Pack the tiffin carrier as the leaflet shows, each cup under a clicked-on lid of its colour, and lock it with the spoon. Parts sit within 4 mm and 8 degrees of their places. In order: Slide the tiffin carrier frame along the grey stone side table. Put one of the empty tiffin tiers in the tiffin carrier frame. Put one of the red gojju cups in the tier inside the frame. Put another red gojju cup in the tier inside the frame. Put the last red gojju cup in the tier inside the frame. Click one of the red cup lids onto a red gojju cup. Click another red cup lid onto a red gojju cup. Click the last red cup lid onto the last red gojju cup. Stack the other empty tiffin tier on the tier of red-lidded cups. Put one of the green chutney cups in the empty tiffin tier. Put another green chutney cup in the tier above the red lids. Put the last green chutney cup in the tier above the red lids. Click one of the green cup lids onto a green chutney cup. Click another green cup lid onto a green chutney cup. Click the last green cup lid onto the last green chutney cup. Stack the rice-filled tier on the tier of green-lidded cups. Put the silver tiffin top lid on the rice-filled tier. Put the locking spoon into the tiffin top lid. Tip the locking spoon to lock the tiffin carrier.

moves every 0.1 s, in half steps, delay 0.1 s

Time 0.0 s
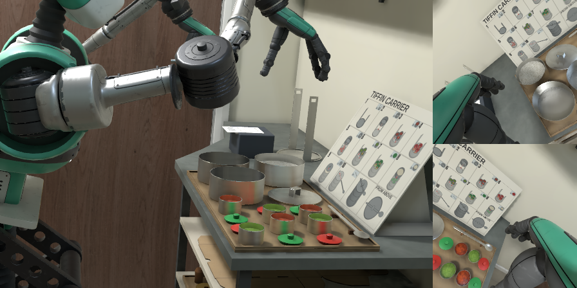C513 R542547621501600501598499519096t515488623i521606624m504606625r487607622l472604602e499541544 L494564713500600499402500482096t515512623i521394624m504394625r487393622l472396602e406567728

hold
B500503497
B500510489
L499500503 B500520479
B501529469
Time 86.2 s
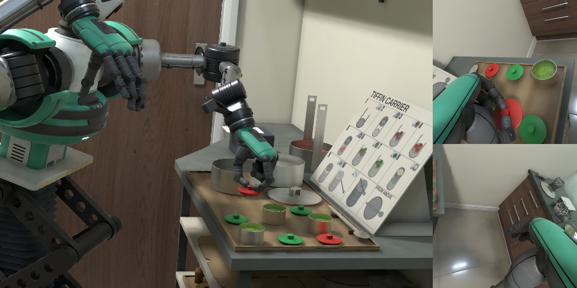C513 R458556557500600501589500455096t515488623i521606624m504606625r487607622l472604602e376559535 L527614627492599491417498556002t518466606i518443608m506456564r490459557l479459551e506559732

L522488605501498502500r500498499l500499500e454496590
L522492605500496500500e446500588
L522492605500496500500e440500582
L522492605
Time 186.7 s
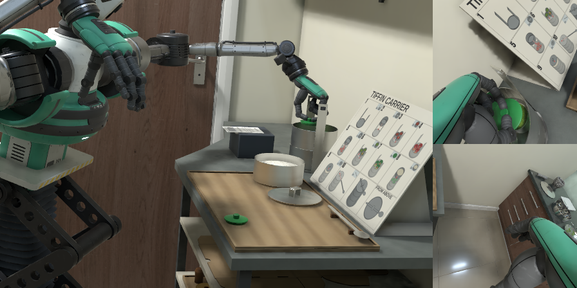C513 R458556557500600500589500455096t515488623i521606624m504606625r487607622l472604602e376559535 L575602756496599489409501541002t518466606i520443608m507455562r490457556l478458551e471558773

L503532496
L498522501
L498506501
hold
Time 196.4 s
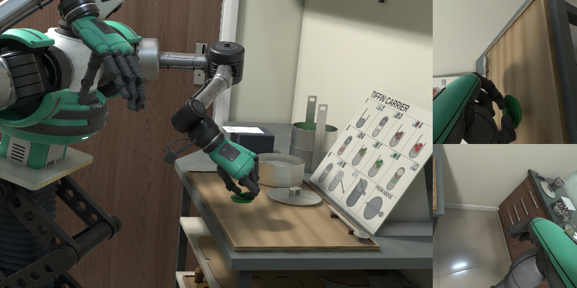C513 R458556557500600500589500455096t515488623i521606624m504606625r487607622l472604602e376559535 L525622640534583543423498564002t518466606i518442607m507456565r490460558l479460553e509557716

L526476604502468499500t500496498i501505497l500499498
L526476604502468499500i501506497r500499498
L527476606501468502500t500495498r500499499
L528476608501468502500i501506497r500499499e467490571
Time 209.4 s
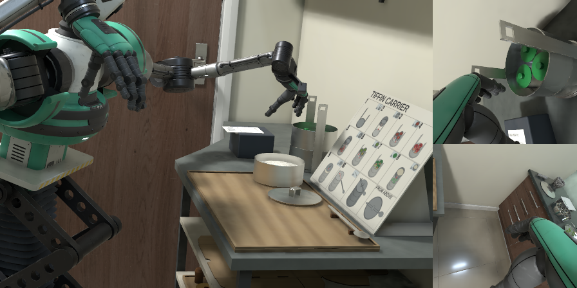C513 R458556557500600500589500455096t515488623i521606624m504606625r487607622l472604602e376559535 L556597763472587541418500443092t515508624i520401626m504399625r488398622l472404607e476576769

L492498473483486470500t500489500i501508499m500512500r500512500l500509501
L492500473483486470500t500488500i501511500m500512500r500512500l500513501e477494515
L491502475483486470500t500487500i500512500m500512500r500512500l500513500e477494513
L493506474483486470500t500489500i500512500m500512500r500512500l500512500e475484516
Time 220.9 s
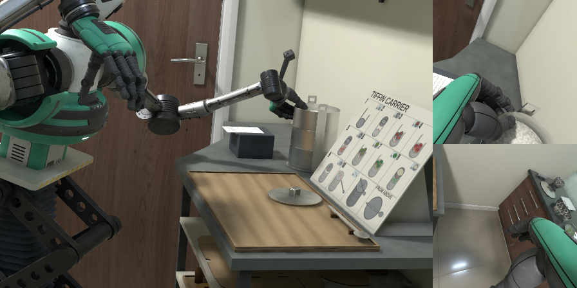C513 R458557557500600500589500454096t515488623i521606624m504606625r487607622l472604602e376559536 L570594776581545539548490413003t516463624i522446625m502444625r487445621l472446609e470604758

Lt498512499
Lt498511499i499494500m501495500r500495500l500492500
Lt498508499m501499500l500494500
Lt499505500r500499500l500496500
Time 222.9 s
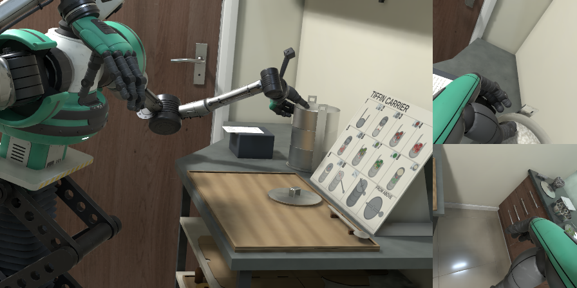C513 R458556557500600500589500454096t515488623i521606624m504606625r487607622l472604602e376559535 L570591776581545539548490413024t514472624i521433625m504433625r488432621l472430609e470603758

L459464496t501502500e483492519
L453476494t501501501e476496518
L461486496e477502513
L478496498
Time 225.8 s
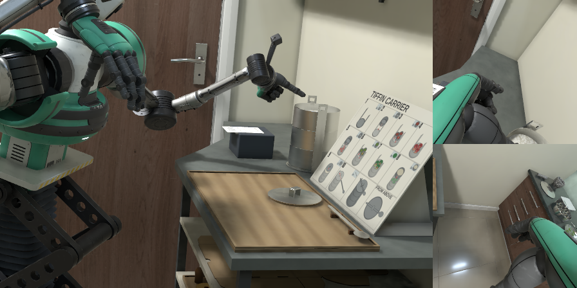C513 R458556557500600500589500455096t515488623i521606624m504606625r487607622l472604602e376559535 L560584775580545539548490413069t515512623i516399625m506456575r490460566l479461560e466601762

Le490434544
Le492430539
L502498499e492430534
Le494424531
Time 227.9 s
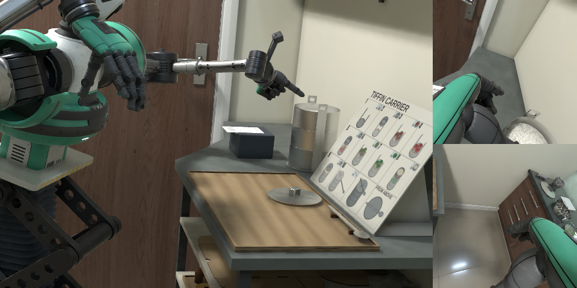C513 R458556557500600500589500455096t515488623i521606624m504606625r487607622l472604602e376559535 L559582767580551533541495409057t515503624i515405627m506456575r490460566l479461560e464573776

L499500425507526526500t500488500i500503498
L500512427507526526500t500487500i500505499
L501520428505528525500t500494500i500511500
L500528431505528525500t500496500i500512500e521516484
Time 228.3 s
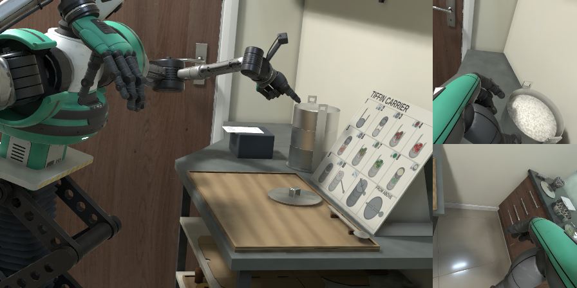C513 R458556557500600500589500454096t515488623i521606624m504606625r487607622l472604602e376559536 L559583750574564521522506403037t515487624i515413625m506456575r490460566l479461560e470578772

L499532432505528525500t500498500i500505500e522504486
L499534432505528525500i500505500e523496485
L501534433507526526500t500497500e526492485
L501534433507526526500i501504500e529496482
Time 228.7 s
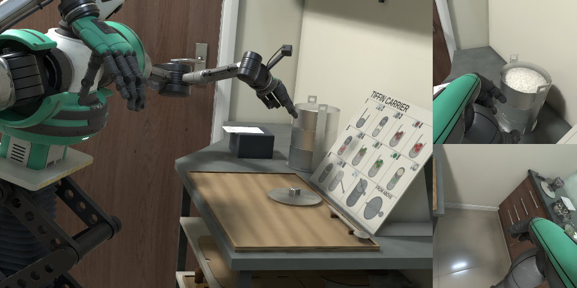C513 R458556557500600500589500455096t515488623i521606624m504606625r487607622l472604602e376559535 L558591734564576509500512401030t515485624i515422626m506456575r490460566l479461560e475580768

L501536433505528525500t501487498i501514498m500500497r500500498l500500498e527504478
L501534433505528525500t500498500i500503500m500500499r500500499l500500499e528506475
L500534431505528525500t500501500i499497500l500500501e530506472
L502534430505526525500m500500502r500500501l500500501e533510468
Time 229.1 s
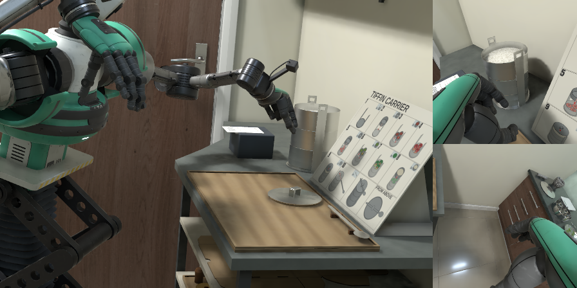C513 R458556557500600500589500455096t515488623i521606624m504606625r487607622l472604602e376559535 L558599719550587502477515404019t515478624i515430625m506457573r490460565l479461559e481580764

L502536430506526527500i500496500m500500501e532512464
L502536430506528527500e531508465
L501534428505528525500e530508460
L503534427505528525500e532514455
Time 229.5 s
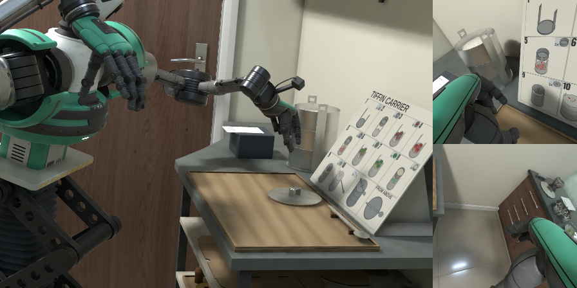C513 R458556557500600500589500455096t515488623i521606624m504606625r487607622l472604602e376559535 L558607704532595498455513411026t515481624i515424625m506457574r490460566l478461560e488582756

L504532425505526525500e532514450
L503534423505526525500
L502530421505526525500
L499530425505526522500
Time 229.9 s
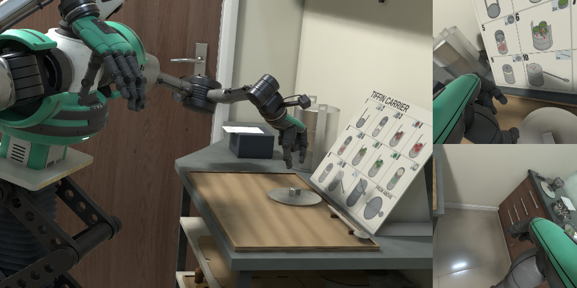C513 R458556557500600500589500454096t515488623i521606624m504606625r487607622l472604602e376559535 L557614687513599498437506423026t515481624i515424625m506457574r490460566l479461560e496585745

L500522438503520517500
L500516454502514512500
L501506477501508506500
hold
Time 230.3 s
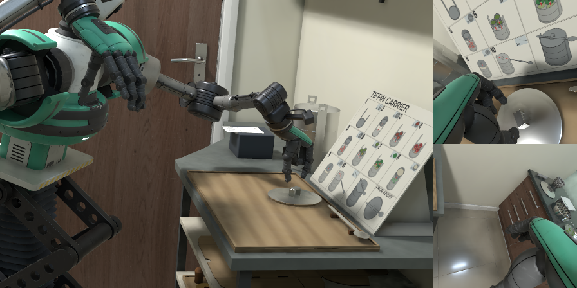C513 R458556557500600500589500454096t515488623i521606624m504606625r487607622l472604602e376559535 L557619675500600500427500432026t515481624i515424625m506457574r490460566l479461560e500587734

hold
hold
L500500500
hold
L500502500
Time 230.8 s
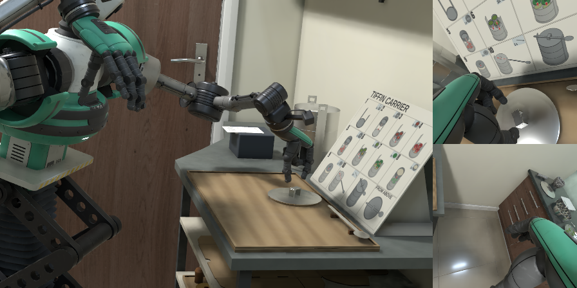C513 R458556557500600500589500455096t515488623i521606624m504606625r487607622l472604602e376559535 L557619675500600500426500432026t515481624i515424625m506457574r490460566l479461560e500587733

hold
hold
hold
L501512497500498500500
L503524494
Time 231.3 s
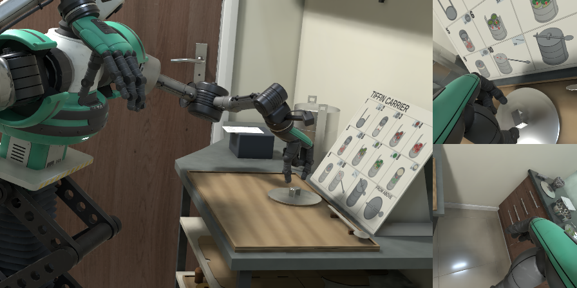C513 R458556557500600500589500454096t515488623i521606624m504606625r487607622l472604602e376559535 L557619675500600500426500432026t515481624i515424625m506457574r490460566l479461560e500587733

L502528495500498500500
L501524497t500497500i500502500
L500518500t500495500i500505500
L500512500
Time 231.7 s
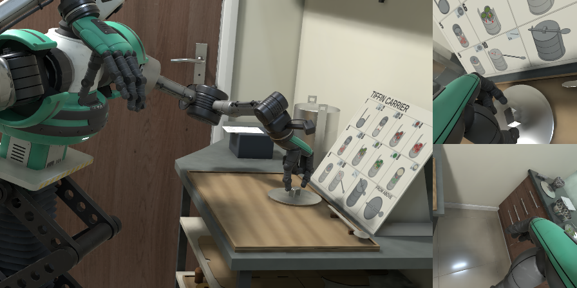C513 R458556557500600500589500454096t515488623i521606624m504606625r487607622l472604602e376559535 L557625674500600500427500431025t515481624i515425625m506457574r490460566l479461560e500589732

Lt500496500i500505500
Lt500497500i500505500
Lt500497500i500505500
Lt500497500i500505500
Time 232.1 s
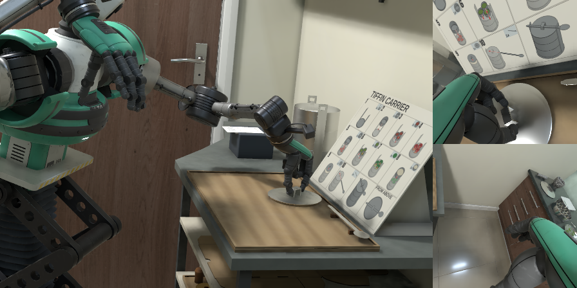C513 R458556557500600500589500454096t515488623i521606624m504606625r487607622l472604602e376559535 L558626674500600500427500431017t515476624i515431625m506457574r490460566l479461560e499590732

Lt500497500i500505500
Lt500497500i499500500
Lt500499500i500502499
L498500501t501492498i501510497m500500499r500500499l500500499
L499496503t502485496i503518495m500500497r500500497l501500497
L499474503t502479494i503521493e505484502
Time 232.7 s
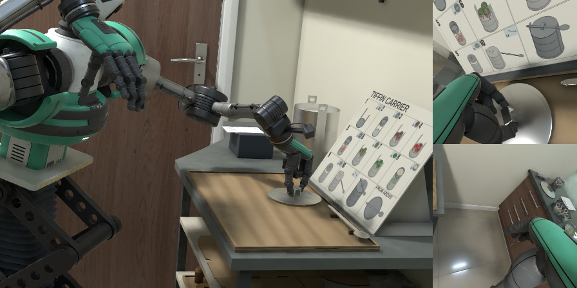C513 R458556557500600500589500455096t515488623i521606624m504606625r487607622l472604602e376559535 L557626674500600500427500431013t515473624i515434625m506457574r490460566l478461559e499590732

L497448506m500500497r500500497
L489434525500504500500t502478493i503520493m500500497r500500497l501500498
L481432547500510500500m500500497l501500498
L475434569500514500500t501479493m500500497r500500497l500500498
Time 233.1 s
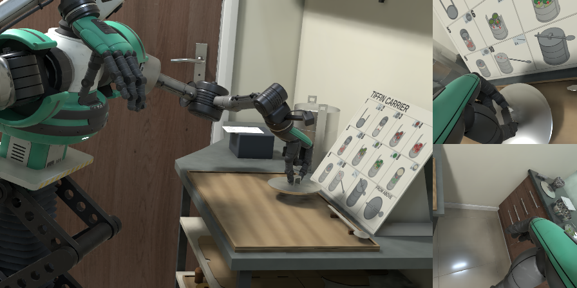C513 R458557557500600501589500455096t515488623i521606624m504606625r487607622l472604602e376559536 L557617676501600500427500432011t515472624i515436625m506456570r490460562l479461556e500586735

L473436584501518502500m500500497r500500497l500500498
L477438591501520502500e455456592
L484440594500520500500m500500497r500499498l500499498
L490442597500520500500
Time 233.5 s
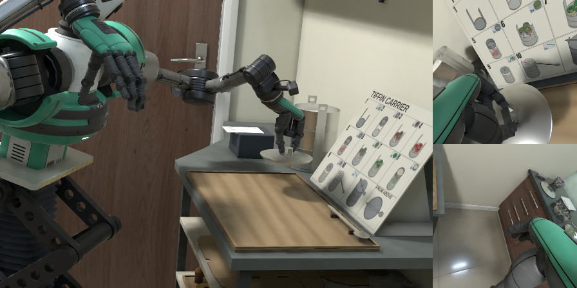C513 R458556557500600501589500455096t515488623i521606624m504606625r487607622l472604602e376559536 L552604693500600500419500442011t515472624i515436625m506456567r491460559l479461554e493579752

L491444599501520502500
L493444598500520500500m500499498r499499499l500499499
L493446598500520500500
L491444599500520500500
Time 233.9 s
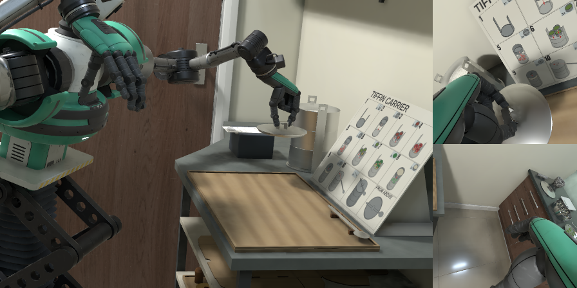C513 R458556557500600501589500455096t515488623i521606624m504606625r487607622l472604602e376559536 L550592714500600500411500455011t515472624i515436625m506456564r490459558l479459552e477568769

L492448601500522500500r500499499l500499499
L498458602500522500500
L503468604500520500500e422454521
L508484601500518500500e438468512
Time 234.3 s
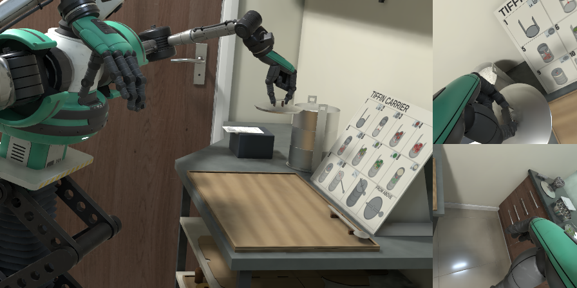C513 R458556557500600501589500455096t515488623i521606624m504606625r487607622l472604602e376559536 L549582736500600500405500470011t515472624i515436625m506455563r490458556l478458551e458554779

L511498594499516498500e456480507
L511506574500512500500e468486504
L508506551502508499500e485492502
L505506525
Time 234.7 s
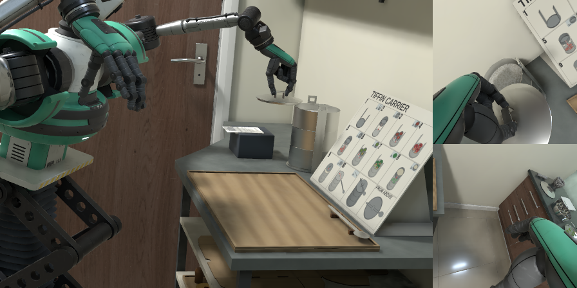C513 R458556557500600500589500455096t515488623i521606624m504606625r487607622l472604602e376559535 L551580756500600499402500481011t515472624i515436625m506455563r490458556l478458551e448549781

hold
hold
hold
L523500501502504499500
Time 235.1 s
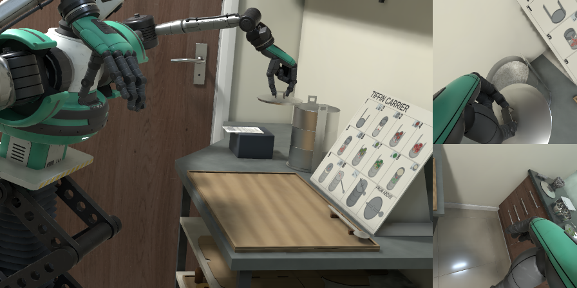C513 R458556557500600500589500455096t515488623i521606624m504606625r487607622l472604602e376559536 L552581759500600500401500483011t515472624i515436625m506455563r490458556l478458551e447549781

L545502502502506499500
L552504503502504499500
L546502504502504499500
L539500504502502499500
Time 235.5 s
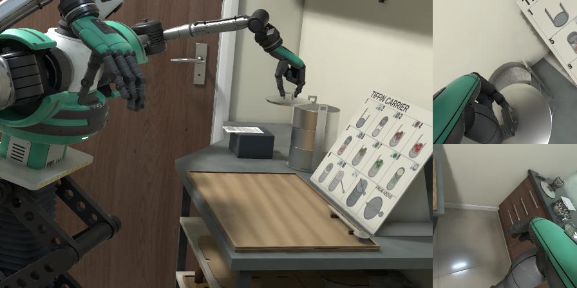C513 R458556557500600500589500454096t515488623i521606624m504606625r487607622l472604602e376559536 L559582759501600501401501486011t515472624i515436625m506455563r490458556l478458551e455553780

L536498503
L539498504
L539500504
L539502504
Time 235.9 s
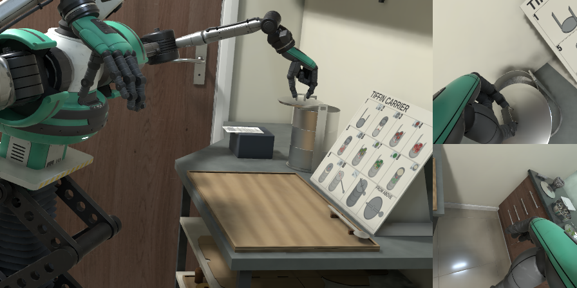C513 R458556557500600500589500455096t515488623i521606624m504606625r487607622l472604602e376559536 L568582760501600502401501487011t515472624i515436625m506455563r490458556l478458551e464558777

L537500505
L536498503
L531500503
L520500503
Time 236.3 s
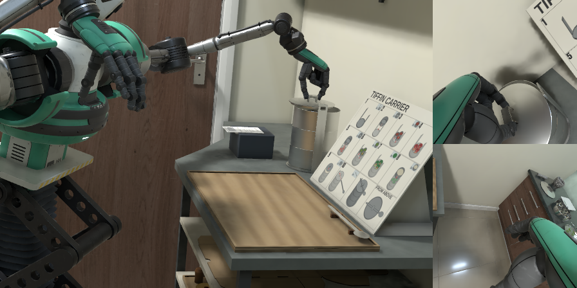C513 R458556557500600500589500455096t515488623i521606624m504606625r487607622l472604602e376559536 L576582761501600502401501487011t515472624i515436625m506455563r490458556l478458551e473563772

hold
hold
hold
hold
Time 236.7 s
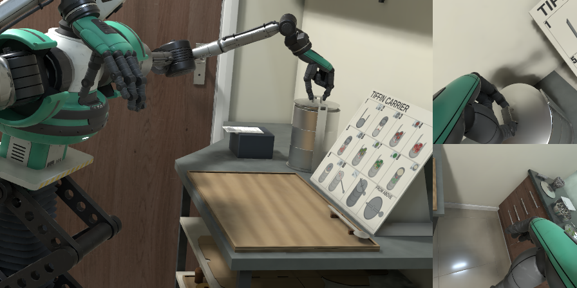C513 R458556557500600500589500454096t515488623i521606624m504606625r487607622l472604602e376559536 L579582761501600502401501487011t515472624i515436625m506455563r490458556l478458551e475564771

hold
L502504499
L503510501
L501512502
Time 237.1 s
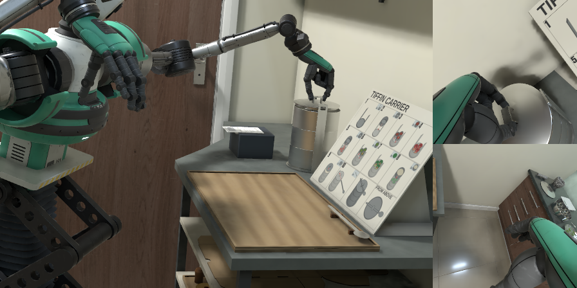C513 R458556557500600500589500455096t515488623i521606624m504606625r487607622l472604602e376559536 L579583761501600502401502487011t515472624i515436625m506455563r490458556l478458551e475564771

L500512500t502484495i502516495r500499500
Lt501495499i501506499
L498502501t500501500i501500500r500501500
Lt500501500i501499500r500501500
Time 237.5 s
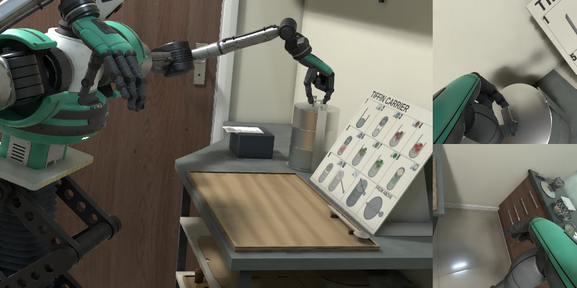C513 R458556557500600500589500455096t515488623i521606624m504606625r487607622l472604602e376559536 L579585761501600502401502487012t515472624i515435626m506455563r490457556l478458551e475564771

Lt500502500i500499500
Lt500502500i500498500
Lt500506500i500495500m500500502r500500501l500501501
Lt500509500i500489499m500501506r500502503
Li499492499r500501506l501502505
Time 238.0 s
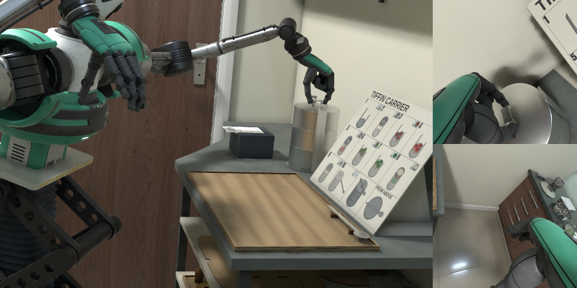C513 R458556557500600500589500455096t515488623i521606624m504606625r487607622l472604602e376559536 L579585761501600502401502487017t515476624i516431626m506455563r490459556l478458551e475564771

Li499495500m500500506r500501504l500501503
Lm500500506r500500503l501501506
Lr500500502
Lr500500502l501501504
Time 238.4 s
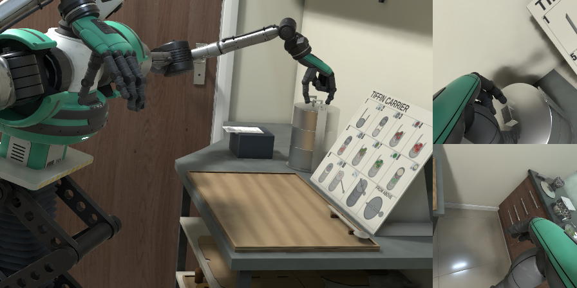C513 R458556557500600500589500455096t515488623i521606624m504606625r487607622l472604602e376559536 L579585761501600502401502487028t515483624i515423625m506456571r490460562l478460556e475564771

Lr500500502
Lr500500502
Lr500500502
hold
L500496500t500502500i500498500
L498474501
